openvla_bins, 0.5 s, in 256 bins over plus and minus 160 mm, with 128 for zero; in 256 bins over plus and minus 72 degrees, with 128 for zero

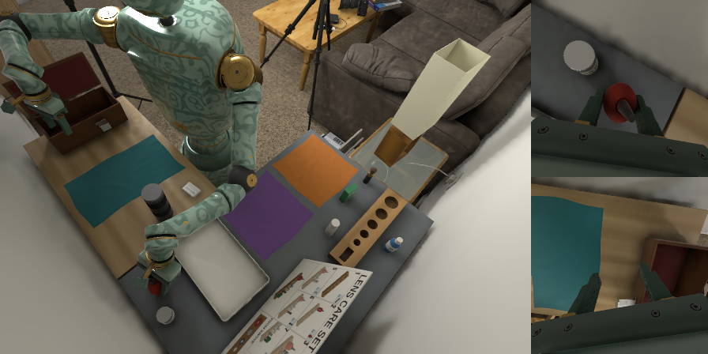R -686 -165 948, -10 60 79, -91 -38 17, 60. L -314 314 825, -27 78 56, -86 -45 22, 44. Base. Camera 935, 6 -53 -85

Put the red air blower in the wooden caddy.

177 109 107 128 128 128 139 176 98 76 128 124 123 97 128 128 128
